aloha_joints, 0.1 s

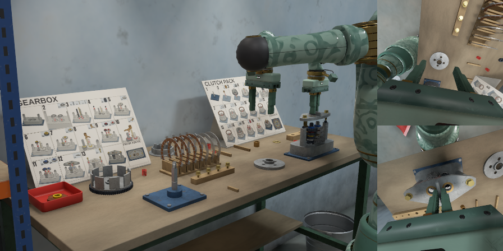R joints 98 23 -104 115 115 -92 120, 375 -56 171, -1 1 -100, 2 100 1, 8. L joints 86 64 -81 128 123 -113 9, 377 267 217, 1 0 -100, 100 -2 1, 67. Torso joints 357. Base. Camera -477 1364 466, 72 -65 -22, -67 -74 0
[1.496, 1.119, -1.406, 2.226, 2.155, -1.980, 0.162, 0.61, 1.718, 0.410, -1.808, 2.005, 2.004, -1.605, 2.088, 0.07, 0.357, 0.000, 0.000, 0.000]

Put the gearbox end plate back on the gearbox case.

[1.496, 1.119, -1.406, 2.226, 2.155, -1.980, 0.162, 0.61, 1.703, 0.408, -1.814, 1.999, 1.983, -1.597, 2.084, 0.00, 0.357, 0.000, 0.000, 0.000]
